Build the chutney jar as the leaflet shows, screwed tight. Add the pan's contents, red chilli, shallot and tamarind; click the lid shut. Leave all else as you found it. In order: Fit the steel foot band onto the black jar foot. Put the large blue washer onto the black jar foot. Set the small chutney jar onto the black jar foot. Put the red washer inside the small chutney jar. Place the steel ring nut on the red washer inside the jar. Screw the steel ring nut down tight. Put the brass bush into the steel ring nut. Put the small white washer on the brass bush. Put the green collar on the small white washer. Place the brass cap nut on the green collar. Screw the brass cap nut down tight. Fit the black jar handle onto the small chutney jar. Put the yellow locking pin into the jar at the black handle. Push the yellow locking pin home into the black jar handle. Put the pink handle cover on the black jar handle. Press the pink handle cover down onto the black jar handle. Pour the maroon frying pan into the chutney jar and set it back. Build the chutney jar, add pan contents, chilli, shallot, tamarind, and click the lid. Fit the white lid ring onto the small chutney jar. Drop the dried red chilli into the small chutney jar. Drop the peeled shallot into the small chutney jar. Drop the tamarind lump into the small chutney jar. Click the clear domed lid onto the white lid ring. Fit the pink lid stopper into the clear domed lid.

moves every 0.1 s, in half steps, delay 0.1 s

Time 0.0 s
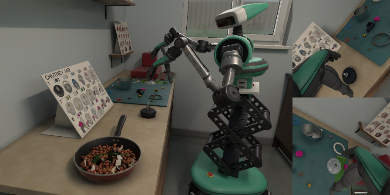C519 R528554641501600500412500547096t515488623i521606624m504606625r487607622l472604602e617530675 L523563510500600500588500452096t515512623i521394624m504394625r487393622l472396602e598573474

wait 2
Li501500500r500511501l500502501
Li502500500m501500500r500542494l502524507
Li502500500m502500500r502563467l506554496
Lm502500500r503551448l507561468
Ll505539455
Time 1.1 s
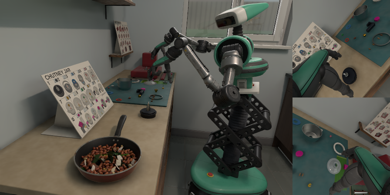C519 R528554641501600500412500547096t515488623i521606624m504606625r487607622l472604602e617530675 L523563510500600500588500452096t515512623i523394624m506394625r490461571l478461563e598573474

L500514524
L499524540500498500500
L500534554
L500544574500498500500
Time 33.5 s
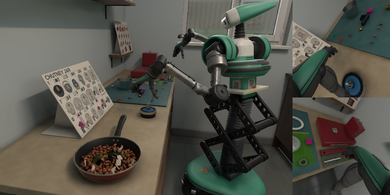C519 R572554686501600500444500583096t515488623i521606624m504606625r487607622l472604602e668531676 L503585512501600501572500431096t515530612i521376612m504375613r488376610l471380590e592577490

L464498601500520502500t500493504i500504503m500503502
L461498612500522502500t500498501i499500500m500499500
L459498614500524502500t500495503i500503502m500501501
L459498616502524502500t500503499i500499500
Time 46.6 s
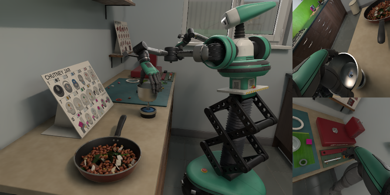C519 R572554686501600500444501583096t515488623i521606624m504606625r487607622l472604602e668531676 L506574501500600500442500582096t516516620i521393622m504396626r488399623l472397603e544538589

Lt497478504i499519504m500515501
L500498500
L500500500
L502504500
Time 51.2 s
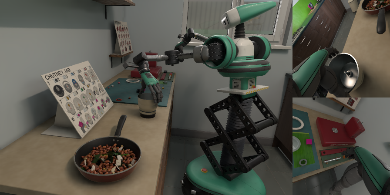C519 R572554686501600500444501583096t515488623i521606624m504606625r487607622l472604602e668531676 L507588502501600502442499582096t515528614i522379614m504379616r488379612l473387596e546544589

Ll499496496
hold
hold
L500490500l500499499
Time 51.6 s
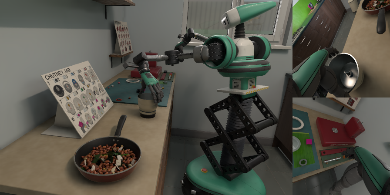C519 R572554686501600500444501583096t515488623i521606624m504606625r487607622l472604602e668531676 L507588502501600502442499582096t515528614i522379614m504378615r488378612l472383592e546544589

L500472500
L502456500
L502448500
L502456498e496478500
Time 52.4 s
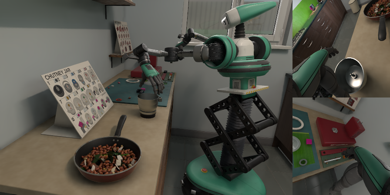C519 R572554686501600500444501583096t515488623i521606624m504606625r487607622l472604602e668531676 L507577502501600502442499582096t515528614i522379614m504378615r488378612l471382591e545539589

Li499500500m500501500
Lt501497502i498503503m500515504r500507503l500501501
Lt501492506i496509507m500551497r500536505l501515511
Lt499487508i495513508m501568476r501573483l504556512
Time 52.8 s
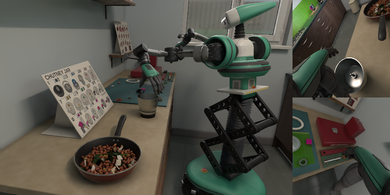C519 R572554686501600500444501583096t515488623i521606624m504606625r487607622l472604602e668531676 L507577502501600502442499582096t515528614i521380615m504382616r488379612l471382591e545539589

Lt500487507i496512506m502558457r502570459l507575486
Lr502541453l506559458
Li499503501r501512470l503524458
Lm501502494r501502489l501503479
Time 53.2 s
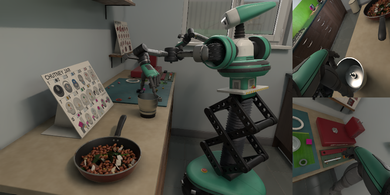C519 R572554686501600500444501583096t515488623i521606624m504606625r487607622l472604602e668531676 L507578502501600502442499582075t515514623i516393623m506455580r489458579l478458582e545539589

Lr501500496
Ll501500498
hold
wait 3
L495500506498508500500t500496501i500511502
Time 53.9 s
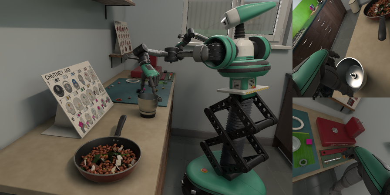C519 R572554686501600500444501583096t515488623i521606624m504606625r487607622l472604602e668531676 L507578502501600502442499582072t515512623i515394623m507457574r491460567l479461560e545539589

L491498513498516500500t500490502i500516501
L489498517498520500500t500489501i500517496
L487498517498522500500t500489500i500513489
L484500521498530500500t500490496i501512484
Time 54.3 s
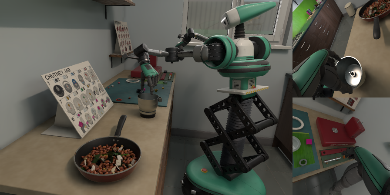C519 R572554686501600500444501583096t515488623i521606624m504606625r487607622l472604602e668531676 L506577504501600501450500587055t515503625i515411624m507457574r491460567l479461560e547540592

L480500528498538500500t500490490i500503493e526494528
L475500536498548500500t500488483i500503493e535492535
L471498540496556500500t501490491i500502498r500500499e539492537
L470498545496558500500t500491503i502511494m500500498r499500497l500499498e539500535
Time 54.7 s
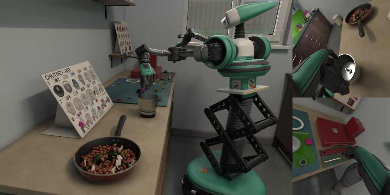C519 R572554686501600500444500583096t515488623i521606624m504606625r487607622l472604602e668530676 L501578510501600499476501597036t516489615i516420611m507457574r491460567l479461560e552539598

L470498545496558500500t499501501i500500499m499500500r499500500l500499500e536522525
L467500543496558500500t500501495e533550515
L469502543496558500500m500500501r500500501l500500501e530564504
L469502543498558500500e526570496
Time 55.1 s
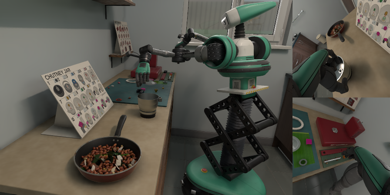C519 R572554686501600500444501583096t515488623i521606624m504606625r487607622l472604602e668531676 L494577519500600496519504598029t516484612i516424607m506457574r490460566l479460559e560544603

L469500543498558502500t500500498e521570486
L470500545498558502500e516570479
L470500545498558500500e512570469
L469502543498558500500e505570459
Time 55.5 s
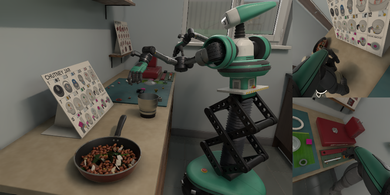C519 R572554686501600500444501583096t515488623i521606624m504606625r487607622l472604602e668531676 L487577528497600494558506581030t516484607i516422608m506457574r490460566l479461560e565558601

L469502541498560500500e498568450
L469502541500560500500e493562444
L469500543500558500500e491538459
L471500540500558502500
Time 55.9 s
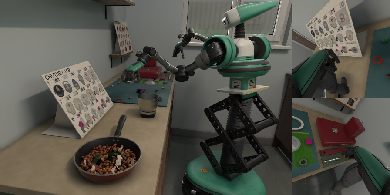C519 R572554686501600500444501583096t515488623i521606624m504606625r487607622l472604602e668531676 L480578537495600493587508549030t516484607i516422608m506457574r490460566l479461560e565572591

L469500541500558502500
L469500541498558500500
L469500541498558500500
L469504541498560500500
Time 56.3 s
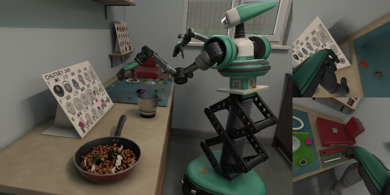C519 R572554686501600500444501583096t515488623i521606624m504606625r487607622l472604602e668531676 L474578546492600494599508508030t516484607i516422608m506457574r490460566l479461560e562574587

L471512538500560500500
L476526530500558500500
L482538524500558500500
L489546513498558500500
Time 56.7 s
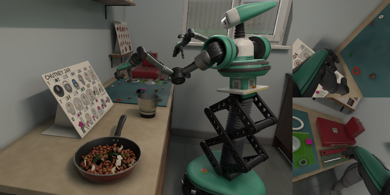C519 R572554686501600500444500583096t515488623i521606624m504606625r487607622l472604602e668531676 L467581554490599496593508465030t516484607i516422608m506457574r490460566l479461560e556573582

L494552504498558500500
L498554500500558500500e481506461
L498554498500558500500e477502460
L492550497498558500500e472496452
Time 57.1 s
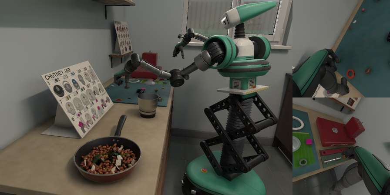C519 R572554686501600500444501583096t515488623i521606624m504606625r487607622l472604602e668531676 L466591556489599499570507429030t516484607i516422608m506457574r490460566l479461560e553575574

L484548497498558500500
L476544498498558500500
L474540496498554500500
L478530496498544500500
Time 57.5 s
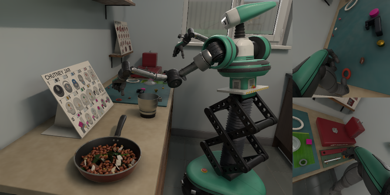C519 R572554686501600500444500583096t515488623i521606624m504606625r487607622l472604602e668531676 L462602556489599502533506406030t516484607i516422608m506457574r490460566l479461560e546573562

L484522497498532502500
L490510499500516502500
hold
L500498500500500500500
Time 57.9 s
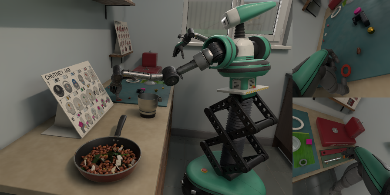C519 R572554686501600500444501583096t515488623i521606624m504606625r487607622l472604602e668531676 L458607556489599504509505401030t516484607i516422608m506457574r490460566l479461560e540567553

hold
hold
L502502500
L504506500
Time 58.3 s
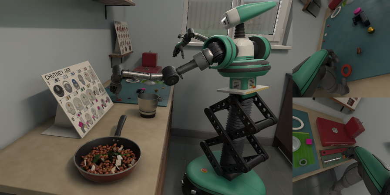C519 R572554686501600500444501583096t515488623i521606624m504606625r487607622l472604602e668531676 L458607556489599504509505401030t516484607i516422608m506457574r490460566l479461560e540567553

L506506500
L506506500
L506508500
L506508498
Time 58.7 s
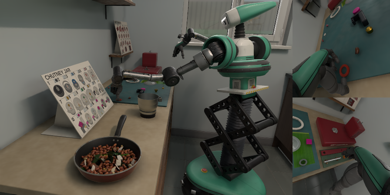C519 R572554686501600500444501583096t515488623i521606624m504606625r487607622l472604602e668531676 L459608556489599504509505401030t516484607i516422608m506457574r490460566l479461560e541568553

L504508498
L504508500
L502506500
L502504500
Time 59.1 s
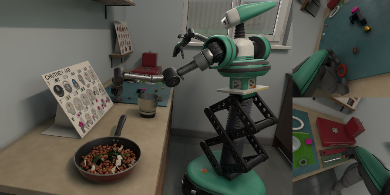C519 R572554686501600500444501583096t515488623i521606624m504606625r487607622l472604602e668531676 L460610555489599504509505401030t516484607i516422608m506457574r490460566l479461560e542570553

L500504500
L500504500
L500500500
hold
hold
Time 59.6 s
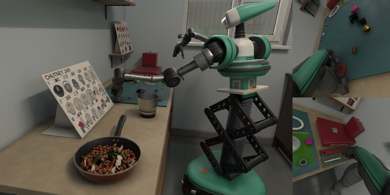C519 R572554686501600500444501583096t515488623i521606624m504606625r487607622l472604602e668531676 L460611555489599503509505401030t516484607i516422608m506457574r490460566l479461560e542570553

Lt499500500
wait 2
Lt500499500i500502500
Lt501495499i501505500
hold
Lt501495500i501505500
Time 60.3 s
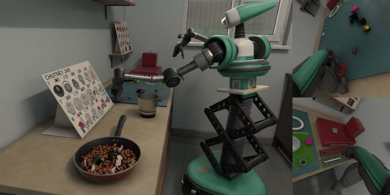C519 R572554686501600500444501583096t515488623i521606624m504606625r487607622l472604602e668531676 L460611555489599504509505401025t516481606i516425608m506457574r490460566l479461560e542570553

Li500505500
Lt500498500i500505500
Li500505500
Lt499502499i500501499
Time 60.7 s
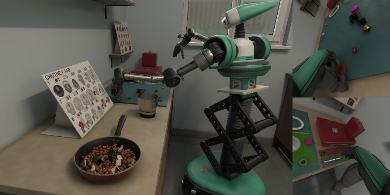C519 R572554686501600500444501583096t515488623i521606624m504606625r487607622l472604602e668531676 L460611555489599504509505401020t517478607i517430608m506457574r490460566l479461560e542570553

Lt500499499i501503498m500500498r500500498l500500498
Lt500498499m500500497r500500497
L500502500t501496499i501504499m500500497r500500497l501500497
Lm500500497r500500497
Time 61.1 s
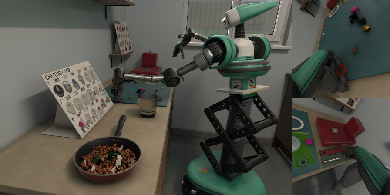C519 R572554686501600500444501583096t515488623i521606624m504606625r487607622l472604602e668531676 L460611555489599504509505401020t517479606i517430607m506457572r490460564l478460558e542570553

L502502500m500500497r500500497l501499498
Lm500500497r500500497l500500498
Lm500500497r500500497l500500498
Lm500500497r500499497l500500498
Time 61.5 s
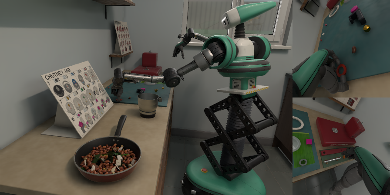C519 R572554686501600500444501583096t515488623i521606624m504606625r487607622l472604602e668531676 L460611555489599504509505401020t517478606i517430608m506457568r490460560l479460555e542570553

hold
Lm500499498l500499498
hold
Lr500499499
R500500498
R500502496496500500500
R499508492490500503500
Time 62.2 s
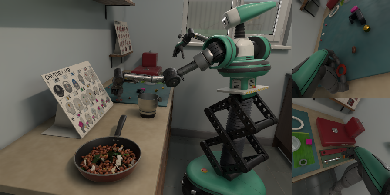C519 R572554686501600500444500583096t515488623i521606624m504606625r487607622l472604602e668531676 L460611555489599504509505401020t517478606i517430608m506456565r490458557l478459552e542570553

R501512488486500505500e510506503
R501514482481500508500e514504505
R502516476475500508500e519504507
R502518470469500511500e521512506
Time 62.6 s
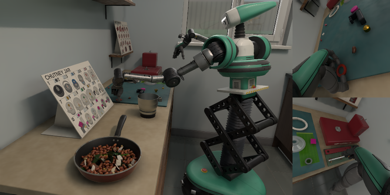C519 R572556683497599490444507582096t515488623i521606624m504606625r487607622l472604602e669532676 L460611555489599504509505401020t517478606i517430608m506456565r490458557l478459552e542570553

R503518468463500511500e523516506
R505514461457502514500e525518506
R506512455451504514500e531518508
R506504451447506514500e533516507
